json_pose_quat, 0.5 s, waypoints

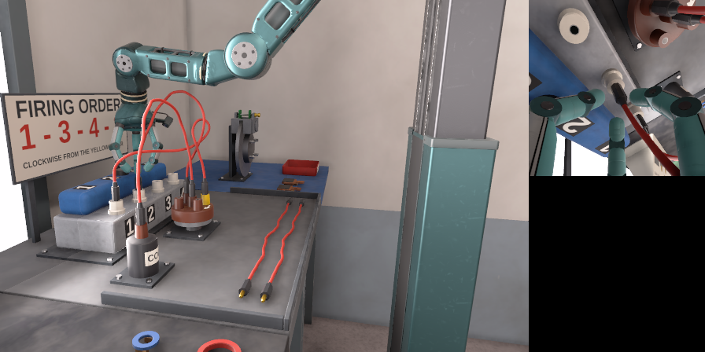R 553 31 954, -15 29 -94, -46 82 33, 32, tips 0 -24 152, 21 12 152, -21 12 152. Base. Camera 98 814 1130, 19 -96 -22, -98 -19 2
{"arm": {"position": [0.553, 0.031, 0.954], "rotation": [0.038, 0.250, -0.954, -0.164], "gripper": 0.032, "thumb": [0.000, -0.024, 0.152], "index": [0.021, 0.012, 0.152], "middle": [-0.021, 0.012, 0.152]}, "base": [0.000, 0.000, 0.000]}

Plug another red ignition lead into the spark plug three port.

{"arm": {"position": [0.541, -0.053, 0.974], "rotation": [0.043, 0.214, -0.969, -0.112], "index": [0.021, 0.013, 0.152], "middle": [-0.021, 0.013, 0.152]}}
